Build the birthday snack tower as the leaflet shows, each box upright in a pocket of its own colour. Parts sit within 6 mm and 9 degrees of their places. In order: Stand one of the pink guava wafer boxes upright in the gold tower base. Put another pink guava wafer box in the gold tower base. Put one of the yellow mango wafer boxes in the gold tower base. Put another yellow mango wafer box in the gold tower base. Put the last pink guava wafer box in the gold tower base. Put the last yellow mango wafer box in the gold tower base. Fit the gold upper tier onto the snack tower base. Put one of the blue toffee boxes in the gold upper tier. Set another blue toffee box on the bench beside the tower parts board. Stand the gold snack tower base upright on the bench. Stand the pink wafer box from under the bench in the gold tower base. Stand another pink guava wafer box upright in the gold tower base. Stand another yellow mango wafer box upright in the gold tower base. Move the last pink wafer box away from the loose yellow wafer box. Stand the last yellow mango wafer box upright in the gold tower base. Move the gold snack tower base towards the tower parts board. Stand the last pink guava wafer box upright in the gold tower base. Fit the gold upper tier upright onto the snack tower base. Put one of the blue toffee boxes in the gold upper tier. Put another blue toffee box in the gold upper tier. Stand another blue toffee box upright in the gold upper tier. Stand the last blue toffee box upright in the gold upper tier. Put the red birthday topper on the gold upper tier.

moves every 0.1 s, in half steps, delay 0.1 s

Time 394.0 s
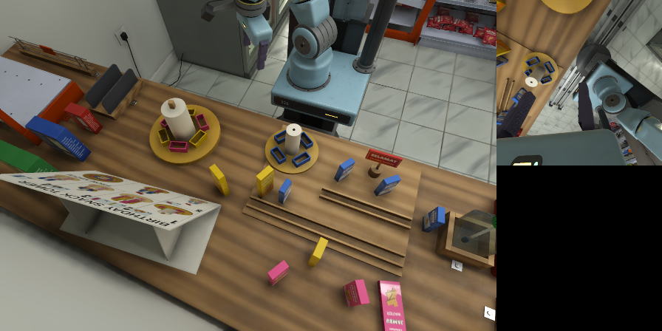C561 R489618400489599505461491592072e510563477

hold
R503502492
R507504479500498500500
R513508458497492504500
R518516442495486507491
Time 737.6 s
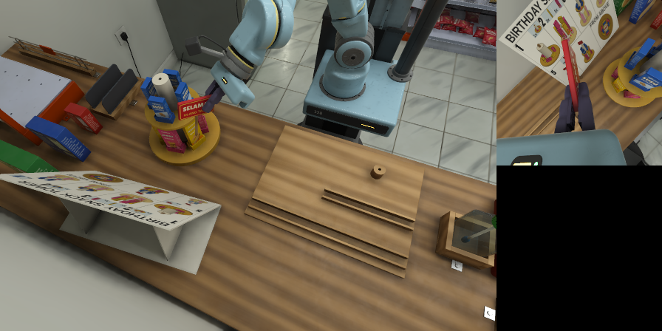C561 R464614351432562462452501588006e530564444

R455472531504534491500
R459472534504536489500
R460474536504536489500
R461474537504534489500e478512482
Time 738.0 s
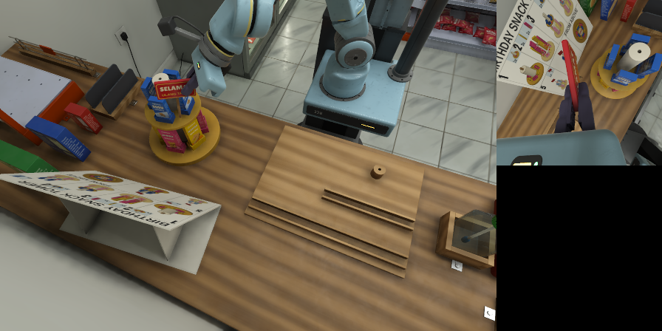C561 R455608358430569482477502597006e528565440

R461474537502534490500e476512483
R461474542500536491500e479512481
R463474547500536491500
R460474558500532491500
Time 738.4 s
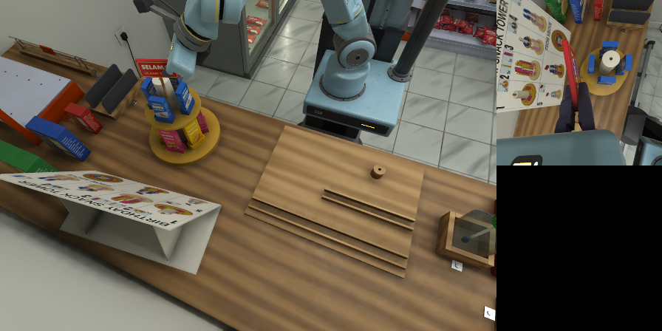C561 R447603366433574501503502600006e524568436

R458476568500530491500
R466488566499522494500
R477504554501512497500
R489516537
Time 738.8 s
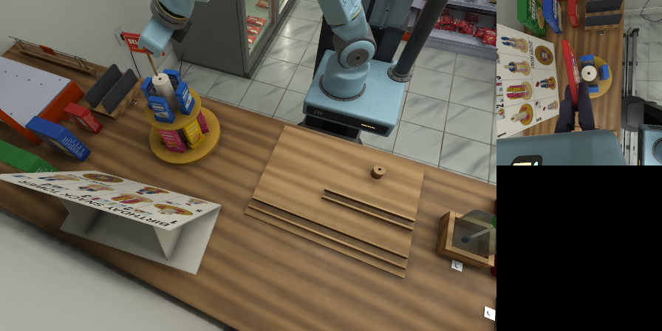C561 R439599380439578513522501598006e521569436

R495526516500502500500
R498522505
R499514503
R500506500
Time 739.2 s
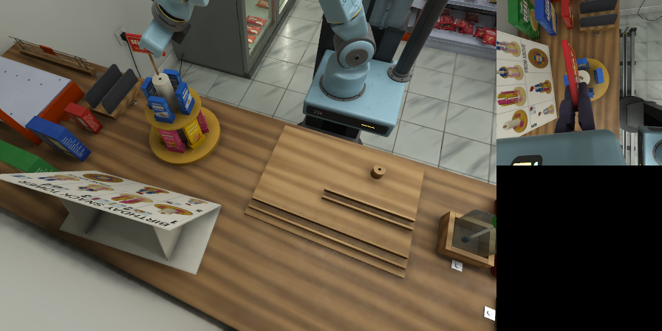C561 R437604384439578514524501597006e522569438

Re493502504
hold
hold
hold
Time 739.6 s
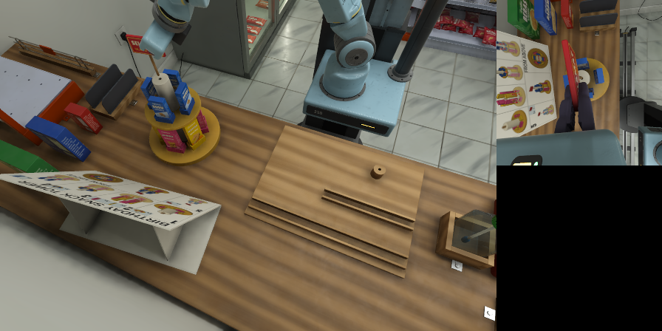C561 R437604384439578514524501597006e521569439

R500504500499500498500
R499510498498500496500
R499510498
R500508500
R500510500
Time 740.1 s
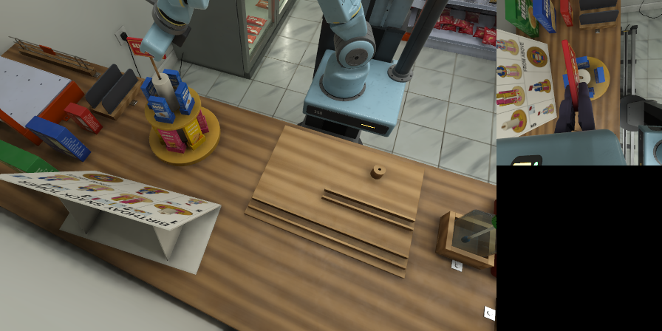C561 R437606383440579514524501597006e521569439

R500512500
R500508500
hold
R500500500
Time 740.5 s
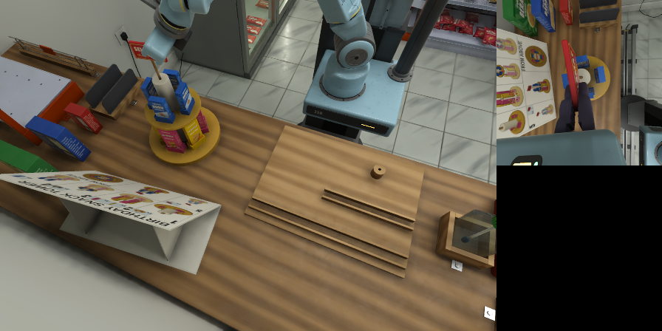C561 R437608384440579514524501597006e521569439

hold
R500502500
R500508500
R500514500
R500522500
